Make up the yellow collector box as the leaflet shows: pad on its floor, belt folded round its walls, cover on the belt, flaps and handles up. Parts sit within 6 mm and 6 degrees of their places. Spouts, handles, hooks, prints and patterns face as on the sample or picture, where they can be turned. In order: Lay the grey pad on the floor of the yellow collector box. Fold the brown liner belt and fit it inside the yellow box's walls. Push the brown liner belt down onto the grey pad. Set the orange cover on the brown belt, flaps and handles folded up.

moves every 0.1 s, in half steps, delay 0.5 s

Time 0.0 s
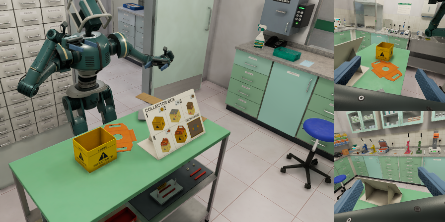C531 R412620593592510463464490407110e331674579 L489674671453510413414513548110e478704774

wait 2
L503502497499498497500
L507504492499496496500
L511506487499494491500
L517508483498490487500
L521512478498488482500
L524514475497486480500
L531512473494484475500e503508486
L535512468494482470500e504510484
L540512466493480466500e505506485
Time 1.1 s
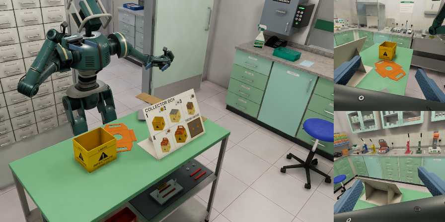C531 R412621593592510463464490407110e331674579 L492675669457512410412519544110e479704774

L543510465495478462500e507502486
L545506463493478455500
L547500464493478450500
L547496464492478446500
L547490464492478442500
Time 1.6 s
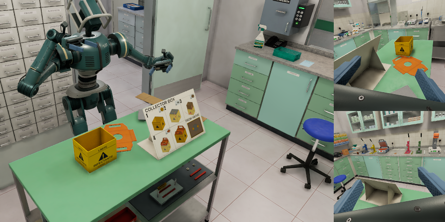C531 R412621593592510463464490407110e331674579 L499678662473516405414539532110e480705771

L545484465492478435500e513498481
L540474466492478429500e515494482
L533466467491480424500e516492480
L524458468490482422500e514494480
L513450471492484418500e515494478
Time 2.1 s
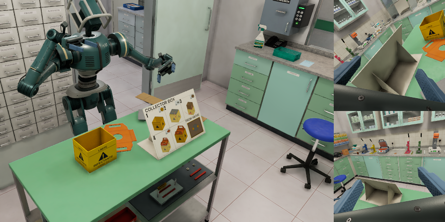C531 R412620593592510463464490407110e331674579 L512678652500516401436575512110e482706766

L498444470491486414500e515494476
L483438470489488409500e515492476
L466438471488490406500e515490478
L448438473488492404500
L431444473488496400500
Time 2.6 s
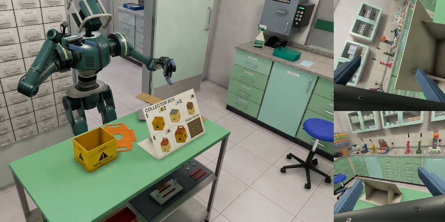C531 R412621593592510463464490407110e331674579 L521670643523499403497600498110e486704761

L416452474487498397500
L402464477486500399500
L388478480486504399500e515484478
L381496482485506396500e515484478
L372516483484510392500e516482474
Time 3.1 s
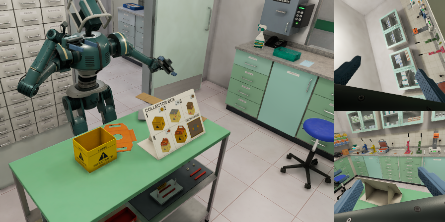C531 R412620593592510463464490407110e331674579 L510652635516466407581559492110e491702753

L374532488483514396500e517480476
L381550493484518398500e517478476
L390568498486520399500e515476476
L401586502488524400500e516474474
L419600507491530403500e515470469
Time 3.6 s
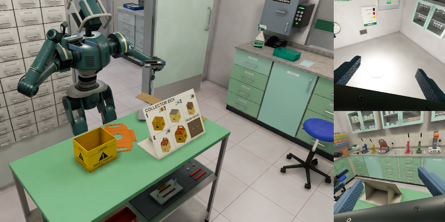C531 R412621593592510463464490407110e331674579 L481648629474458413594468487110e495698747

L440612508495532404500e516468468
L464618512498534408500e515466469
L487622517503536410500e514464467
L514618520508534414500e512462466
L536610524513532417500
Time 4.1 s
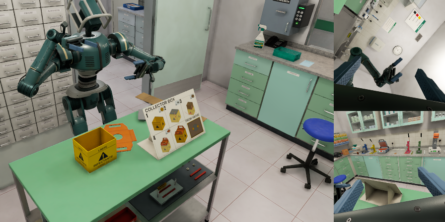C531 R412621593592510463464490407110e331674579 L453667628432493427527405483110e499691740

L554598526516530421500
L569582527518528428500
L580568527520524433500
L584550526520520439500
L582536526520516446500
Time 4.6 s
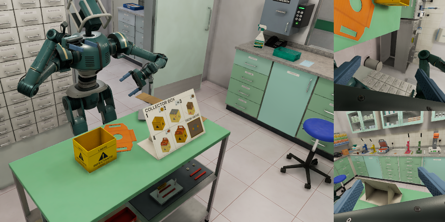C531 R412621593592510463464490407110e331674579 L452698633432555451445418484110e503682732

L578524524520512452500
L571514522518510457500
L563506519515508465500
L551502517512506473500
L538498512510504478500
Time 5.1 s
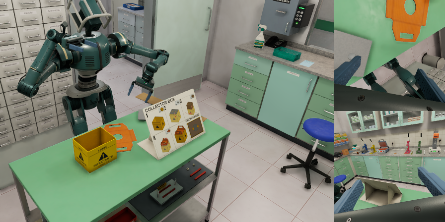C531 R412620593592510463464490407110e331674579 L472715640469592475407466490110e505673726

L527498508507502486500
L516498504505500493500
L506500502501500496500
hold
hold
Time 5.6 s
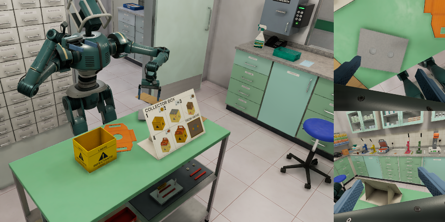C531 R412620593592510463464490407110e331674579 L486717644495599489400495494110e505668724

L500504500499500502460
L500522500499500502460
L499544502500500500460
L497568501500500500460
L498580499500500500460
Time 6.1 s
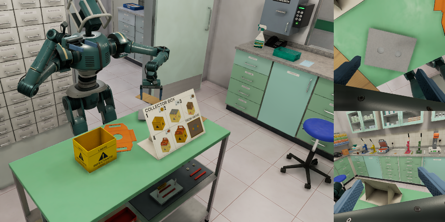C531 R412620593592510463464490407110e331674579 L489717645501600491400501495110e505667723

L500572500500500500466
L500552500
L499528502
hold
L500500500
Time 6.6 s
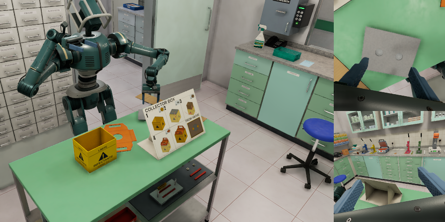C531 R412621593592510463464490407110e331674579 L489728645500600491400500494077e505671723

hold
L500502500
L501514498
L499526497
L499532497
L499530497499498502500
L501526498
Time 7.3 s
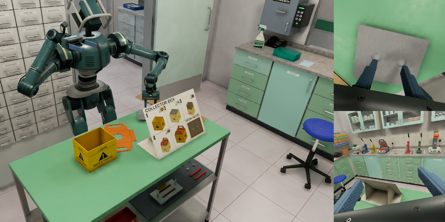C531 R412620593592510463464490407110e331674579 L489737645500600491400500494048e504676723

L500520500500500500500
L500512500
L500504500
hold
hold
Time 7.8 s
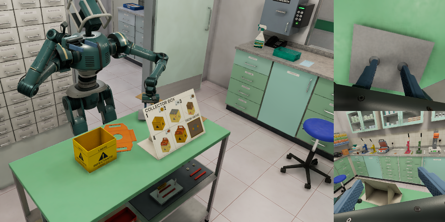C531 R412621593592510463464490407110e331674579 L489743645500600491400499494048e503679723

L500504500500500500487
hold
hold
hold
hold
hold
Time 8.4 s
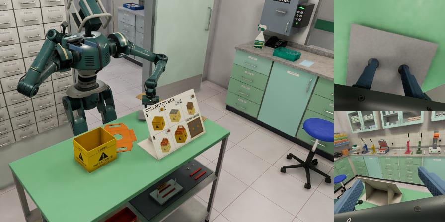C531 R412620593592510463464490407110e331674579 L489746645500600491400499494047e503680722

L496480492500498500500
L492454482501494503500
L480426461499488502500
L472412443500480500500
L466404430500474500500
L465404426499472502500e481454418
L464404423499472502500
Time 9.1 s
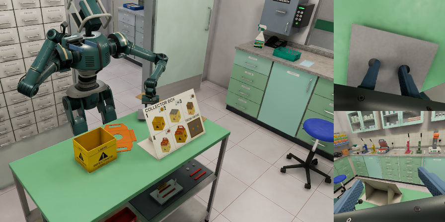C531 R412621593592510463464490407110e331675579 L488743644500600491400499493037e503679722

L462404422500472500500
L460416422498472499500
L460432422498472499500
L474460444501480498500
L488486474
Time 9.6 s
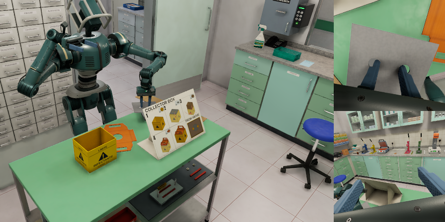C531 R412621593592510463464490407110e331675578 L480717625500600491405497470037e499668702

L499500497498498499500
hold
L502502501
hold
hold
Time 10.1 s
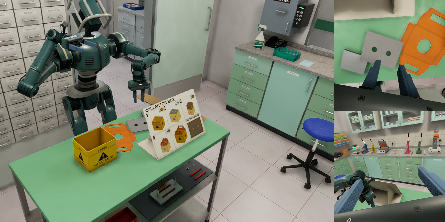C531 R412621593592510463464490407110e331674578 L472702609502600492412498452035e489659685

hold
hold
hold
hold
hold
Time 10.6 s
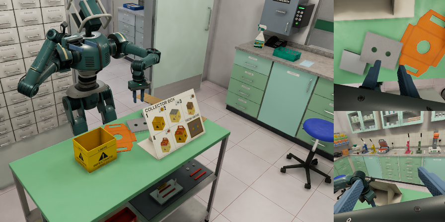C531 R412621593592510463464490407110e331675578 L472702609502600491412498452035e490660686

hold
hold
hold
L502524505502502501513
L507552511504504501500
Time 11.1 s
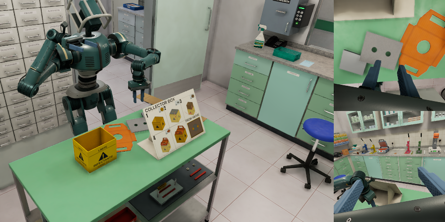C531 R412621593592510463464490407110e331675578 L472702609502600491412498452035e490660686

L513584517506506500500
L517604523508508501500
L516616527509508503500
L514612526508508503500
L510590519506506500500
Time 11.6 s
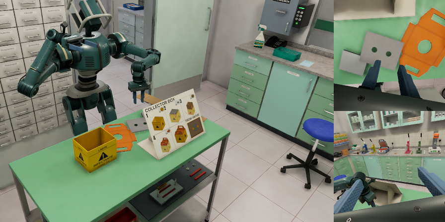C531 R412620593592510463464490407110e331674578 L472706610502600492412498453040e490661686

L505562510
L501532503
hold
L500500500
hold
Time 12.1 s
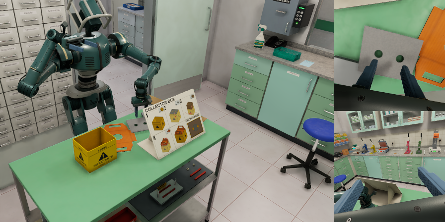C531 R412621593592510463464490407110e331674578 L476735617500600499409500459048e491675690

L498502499
L497512497
L495524496501500503500
L495528496
L494528498
L496524499
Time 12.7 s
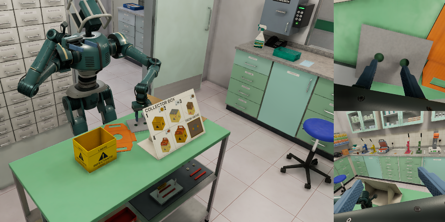C531 R412620593592510463464490407110e331675578 L476739617500600499409500459048e491677690

L498520499
hold
L500512500
hold
hold
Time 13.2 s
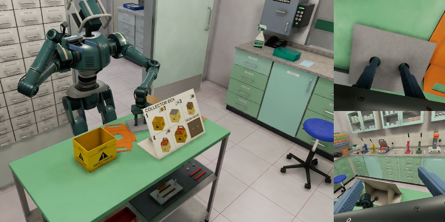C531 R412621593592510463464490407110e331675578 L475746616499600500409499459048e489680689

L502512501501500503487
hold
L502512501500500500500
L497512501
hold
hold
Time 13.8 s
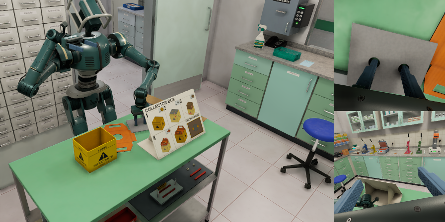C531 R412620593592510463464490407110e331675578 L475746616499600500409499459048e489681689

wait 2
L500500500500500500500
hold
L501502498
hold
L500502500500500500513
hold
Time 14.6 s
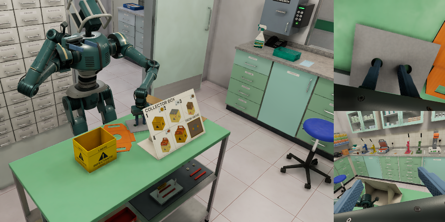C531 R412620593592510463464490407110e331675578 L475746616499600500409500459035e489681689

hold
L502502501
L502496501
L502484501
L500472500499500502500
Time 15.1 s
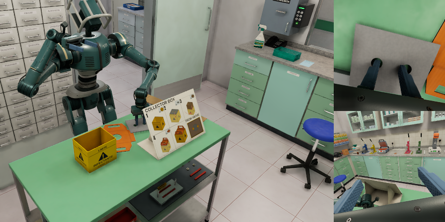C531 R412620593592510463464490407110e331674578 L475746616500600501409500460047e489680688

L497468501
L497474501
L500486500
hold
L500500500
